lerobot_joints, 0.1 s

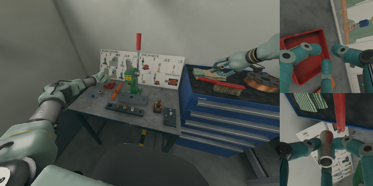R joints 90 48 -64 82 -128 85 50, 696 -300 332, 66 24 -71, -62 71 -33, 20, tips 0 -18 145, 15 9 145, -16 10 145. L joints 76 44 -93 54 -146 41 50, 758 500 71, 72 29 -63, 58 23 78, 19, tips 0 18 147, 15 -9 147, -15 -9 146. Torso joints 349. Base. Head 14 42. Camera 109 21 590, 72 18 -67, 24 -97 0
{"right_j1.pos": 89.9, "right_j2.pos": 47.8, "right_j3.pos": -64.2, "right_j4.pos": 81.9, "right_j5.pos": -128.4, "right_j6.pos": 84.8, "right_j7.pos": 49.9, "right_grip.pos": 14, "right_thumb_x.pos": 0.0, "right_thumb_y.pos": -17.5, "right_thumb_z.pos": 144.9, "right_index_x.pos": 14.9, "right_index_y.pos": 9.1, "right_index_z.pos": 144.8, "right_middle_x.pos": -15.9, "right_middle_y.pos": 9.7, "right_middle_z.pos": 145.4, "left_j1.pos": 75.8, "left_j2.pos": 44.1, "left_j3.pos": -93.1, "left_j4.pos": 53.7, "left_j5.pos": -146.2, "left_j6.pos": 41.0, "left_j7.pos": 50.0, "left_grip.pos": 14, "left_thumb_x.pos": 0.0, "left_thumb_y.pos": 17.8, "left_thumb_z.pos": 146.9, "left_index_x.pos": 15.3, "left_index_y.pos": -8.7, "left_index_z.pos": 146.5, "left_middle_x.pos": -15.2, "left_middle_y.pos": -8.7, "left_middle_z.pos": 146.3, "t1.pos": 349.4, "forward.pos": 0.0, "left.pos": 0.0, "turn_left.pos": 0.0, "pan.pos": 14.1, "tilt.pos": 42.1}

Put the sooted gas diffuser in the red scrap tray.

{"right_j1.pos": 89.9, "right_j2.pos": 47.9, "right_j3.pos": -64.2, "right_j4.pos": 82.0, "right_j5.pos": -128.4, "right_j6.pos": 84.8, "right_j7.pos": 49.9, "right_grip.pos": 3, "right_thumb_x.pos": -1.0, "right_thumb_y.pos": 0.7, "right_thumb_z.pos": 135.7, "right_index_x.pos": -8.3, "right_index_y.pos": -3.8, "right_index_z.pos": 128.8, "right_middle_x.pos": 9.2, "right_middle_y.pos": -5.1, "right_middle_z.pos": 128.4, "left_j1.pos": 81.8, "left_j2.pos": 49.9, "left_j3.pos": -97.4, "left_j4.pos": 71.4, "left_j5.pos": -149.2, "left_j6.pos": 54.4, "left_j7.pos": 52.2, "left_grip.pos": 15, "left_thumb_x.pos": 0.0, "left_thumb_y.pos": 18.7, "left_thumb_z.pos": 146.9, "left_index_x.pos": 16.3, "left_index_y.pos": -9.7, "left_index_z.pos": 146.5, "left_middle_x.pos": -16.0, "left_middle_y.pos": -9.5, "left_middle_z.pos": 147.1, "t1.pos": 349.5, "forward.pos": 0.0, "left.pos": 0.1, "turn_left.pos": 0.0, "pan.pos": 14.0, "tilt.pos": 42.1}
